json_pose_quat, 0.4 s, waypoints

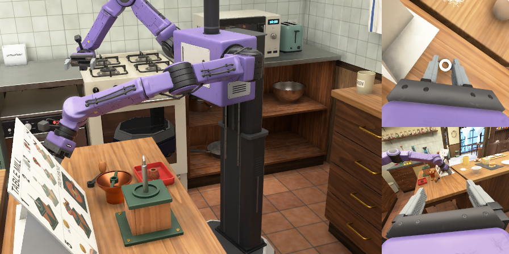R 467 -368 242, 48 88 -7, 88 -48 1, 94. L 778 152 56, 60 11 -79, 18 -98 0, 33. Base. Camera 1027 1376 650, -50 -79 -36, -84 54 -2
{"right": {"position": [0.467, -0.368, 0.242], "rotation": [0.343, -0.626, -0.377, -0.589], "gripper": 0.094}, "left": {"position": [0.778, 0.152, 0.056], "rotation": [0.030, -0.943, -0.086, -0.320], "gripper": 0.033}, "base": [0.000, 0.000, 0.000]}

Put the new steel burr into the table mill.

{"left": {"position": [0.734, 0.155, 0.132], "rotation": [0.044, -0.938, -0.127, -0.319], "gripper": 0.023}}
